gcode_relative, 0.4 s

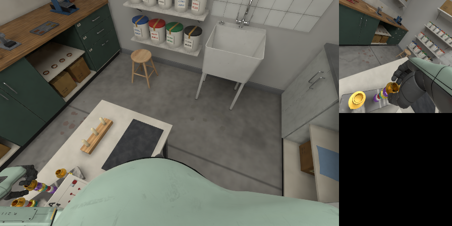R 385 495 203, 0 1 -100, 97 -24 0, 36, tips 19 29 149, 31 83 150, 9 83 150, -14 49 77. Base. Camera 98 -22 878, 53 -18 -83, -32 -95 0

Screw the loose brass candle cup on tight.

G91 G1 X0.6 Y-0.4 Z0.1 A0.0 B-0.2 C34.9 S35.8
M100 (ring) 0.0 -0.2 1.1
